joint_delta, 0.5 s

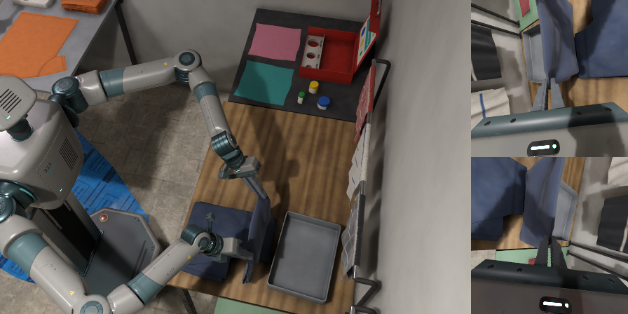R joints 87 33 -91 93 61 -60 -26, 794 -117 1027, 57 21 -80, 82 0 58, 7. L joints 94 33 -101 93 64 -54 -23, 796 121 1029, 56 -21 -80, -82 0 -58, 7. Torso joints 759. Base. Camera 899 -620 2436, -14 53 -84, 97 22 -2

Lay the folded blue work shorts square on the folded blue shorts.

R459540486622350495618501 L456541498626322479635499 T503 B500500500
